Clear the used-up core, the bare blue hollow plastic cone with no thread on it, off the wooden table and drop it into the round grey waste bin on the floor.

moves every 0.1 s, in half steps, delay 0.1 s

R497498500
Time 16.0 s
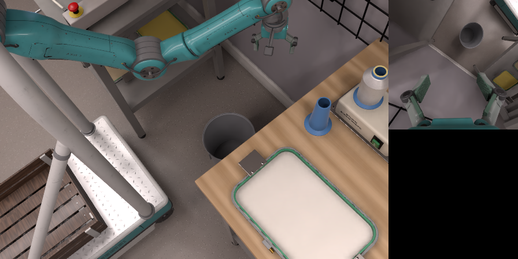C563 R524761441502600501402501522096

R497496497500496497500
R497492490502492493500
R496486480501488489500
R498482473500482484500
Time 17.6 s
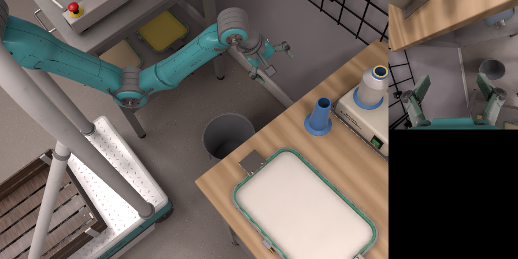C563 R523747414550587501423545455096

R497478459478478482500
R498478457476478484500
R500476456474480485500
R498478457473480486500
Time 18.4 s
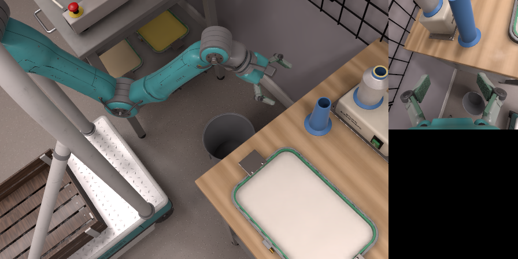C563 R524738395569571489453533418096

R504482458468484493500
R507482458468484493500
R510482458469486494500
R510484465475490498500
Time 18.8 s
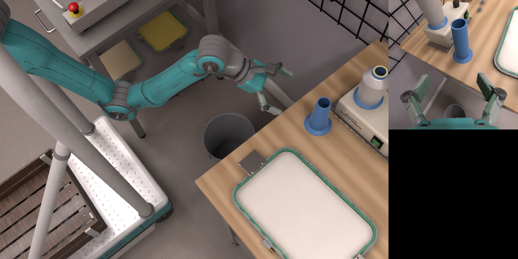C563 R525735385575563482466514407096

R510488474480492498500
R508492481484494500500
R503494487492496499500
R499496496
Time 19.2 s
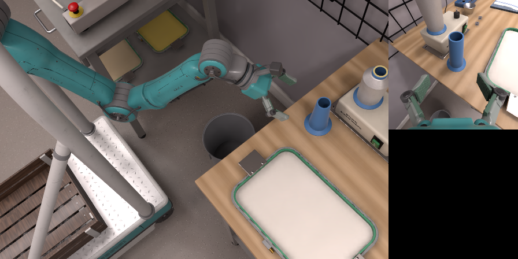C563 R528733380577560478472501404096

R497498500499500498500
hold
hold
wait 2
R497494500
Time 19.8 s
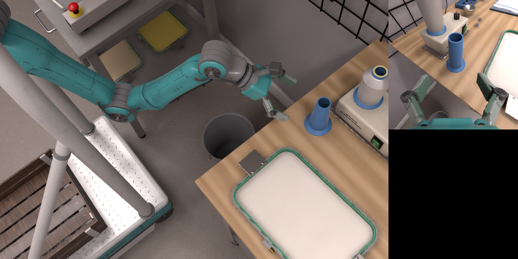C563 R528733379577559478472500404096

hold
hold
R499498498
R514502491
R531506485
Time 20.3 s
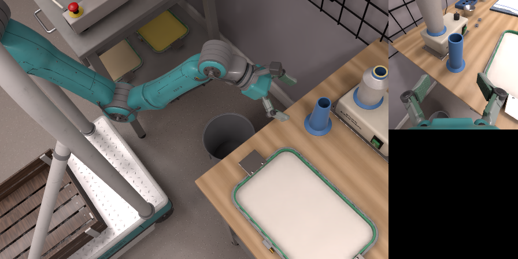C563 R528733379577559478472500404096

R547508479
R555510475
R551510476
R540508480
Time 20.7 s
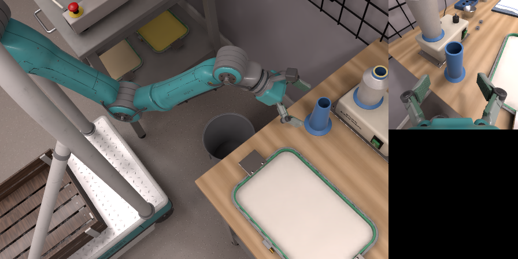C563 R538735375577559478472500404096

R531506485
R524504488500500500478
R516500492
R509500495
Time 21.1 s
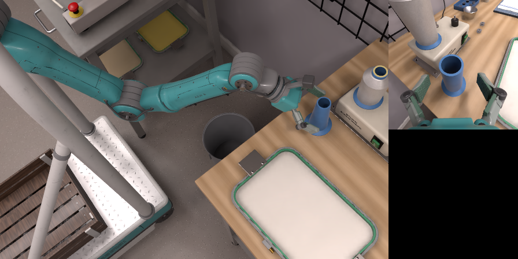C563 R547737372577560478472500404096

hold
hold
R497498500500500500460
hold
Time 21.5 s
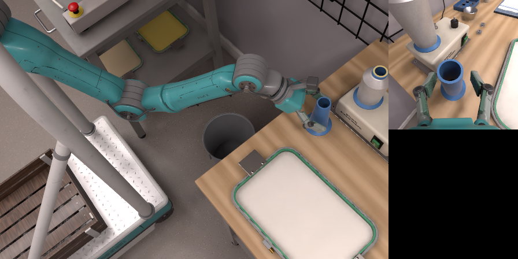C563 R548738371577560478472500404074

hold
hold
hold
R498496501
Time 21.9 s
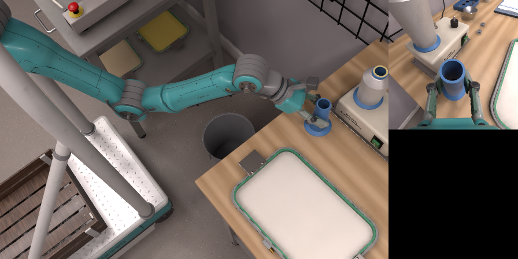C563 R548738371577560478472500404040

R498492501500500500497
R494474502
R488456502
R483450504
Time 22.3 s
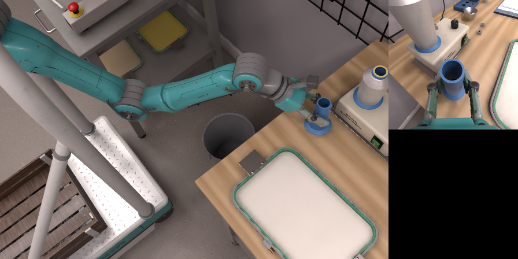C563 R548736371577560478472500404039

R478454505
R485472504
R493490501
hold
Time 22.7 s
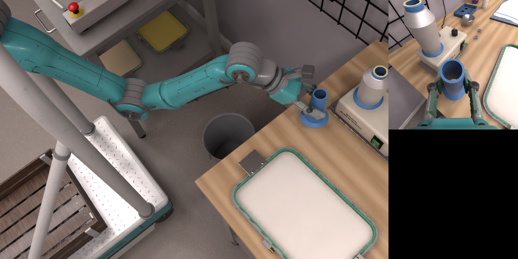C563 R544727372577560478472500404038

hold
R487494513500498500500
R473488530500496500500
R459486547500494500500
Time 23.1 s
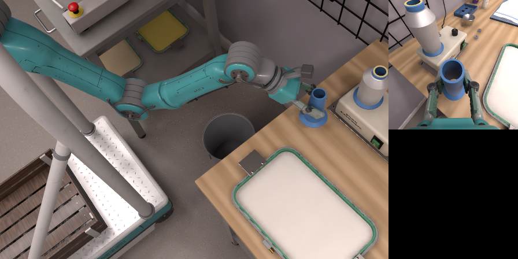C563 R543727373577560478473500404038

R446490560501492502500
R438500572501488502500
R432508577501486502500
R430522579500486503500
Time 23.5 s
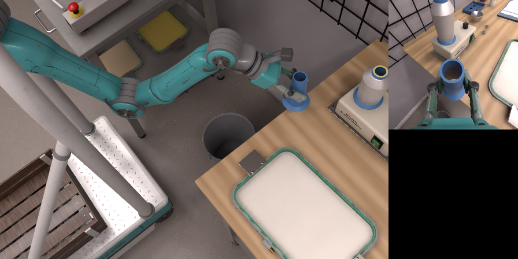C563 R532726386578560483479500402038

R432536574500488503500
R435550569501488504500
R440560565501486504500
R445570559500488503500
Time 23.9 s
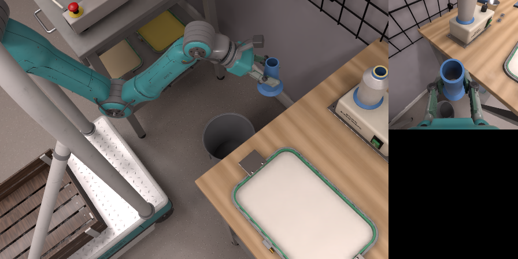C563 R517734402578562491489500401038

R448578553501488502500
R453584547501488502500
R458586543500490503500
R459590539500492503500
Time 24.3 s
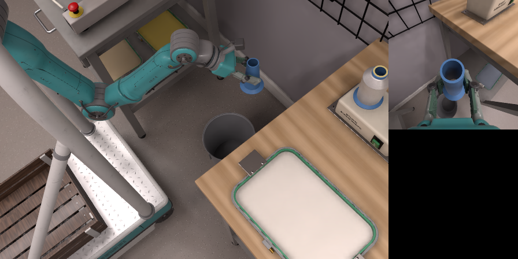C563 R506751415577563498498500400038

R462592536501492502500
R466594531501492502500
R467596530500492503500
R470598527500492503500
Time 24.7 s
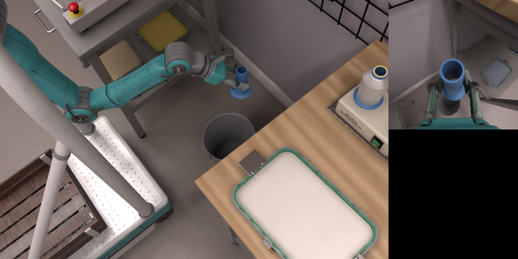C563 R498772423576565503504500400038

R471598524501492502500
R474598522501494502500
R475598520500494503500
R477600519500494503500
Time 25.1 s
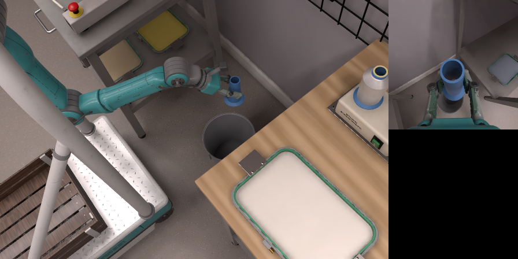C563 R491795428575566507509500400038

R478600518501494502500
R477602516501494502500
R479600515
R482600512500496503500
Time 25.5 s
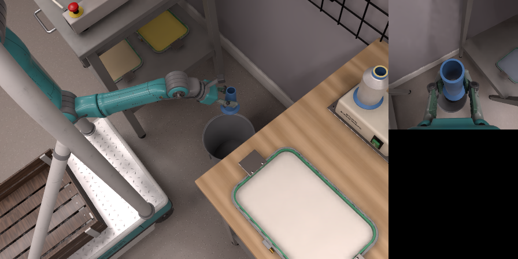C563 R487819433573567510514500401038

R482602512500494503500
R483602511
R485602510500496503500
R485602510
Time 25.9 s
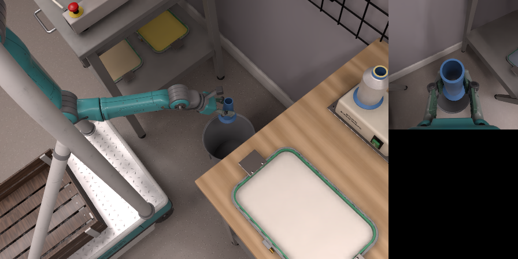C563 R483842436572568512517500401038

R486600509500498503500
R488590507
R491578505500498500500
R493564504
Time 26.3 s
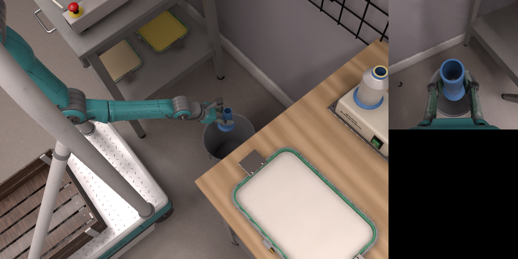C563 R480865438571569513518500402038

R494552502500498500500
R496536501
R496524501
hold
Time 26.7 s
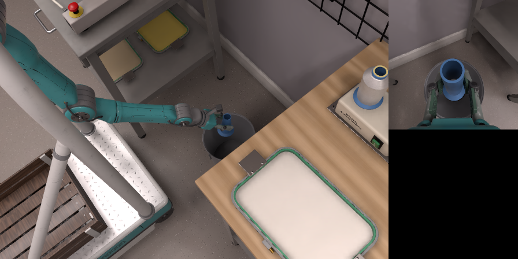C563 R479878438571569514520500402038

R500500500
hold
hold
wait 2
R500498500
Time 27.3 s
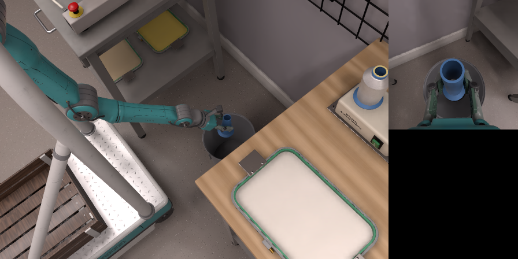C563 R479879438571569514520500402038

R502498499
R502498499
hold
hold
R499498498500500500540
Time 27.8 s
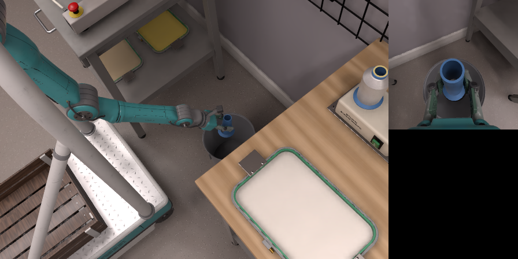C563 R479879438571569514520500402038

R499498498500500500540
R500498500500500500540
R500496500500500500540
R500496500500500500540
R497498500500500500540
R499498498500500500530
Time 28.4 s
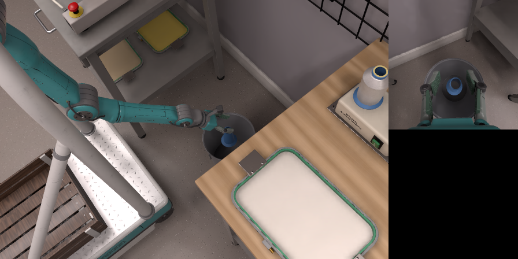C563 R479879438571569514520500402067

hold
R500498500
hold
R497494500
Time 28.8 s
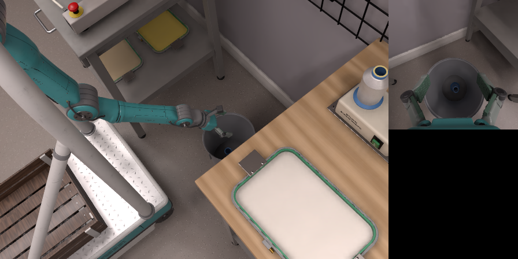C563 R479879438570570514520500402096

R487480497
R475462495
R468442493
R468430493
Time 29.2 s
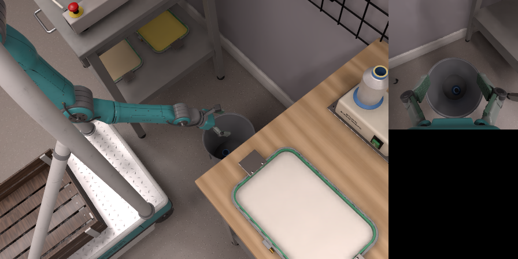C563 R477875438570570514520500402096

R472432494
R479440497
R487454497
R493468498
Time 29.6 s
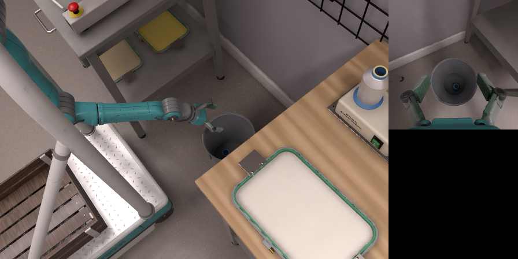C563 R471861436570570514520500402096

R496484498
hold
hold
hold
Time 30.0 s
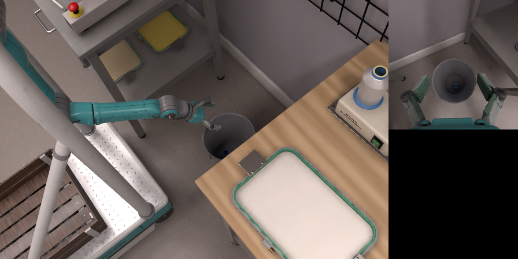C563 R470857436570570514520500402096

hold
hold
hold
hold
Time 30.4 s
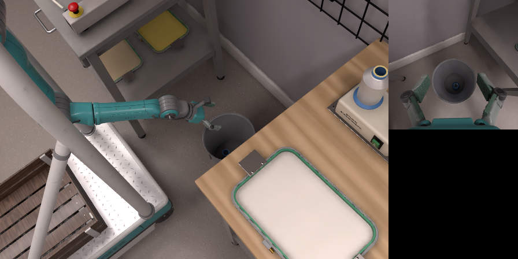C563 R470857436570570514520500402096

hold
hold
hold
hold
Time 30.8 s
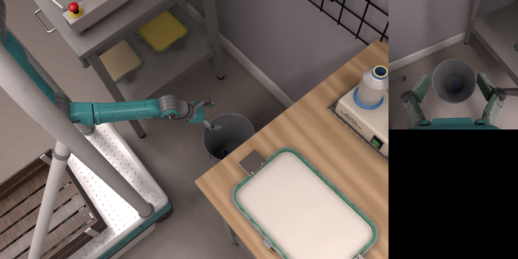C563 R470857436570570514520500402096

done
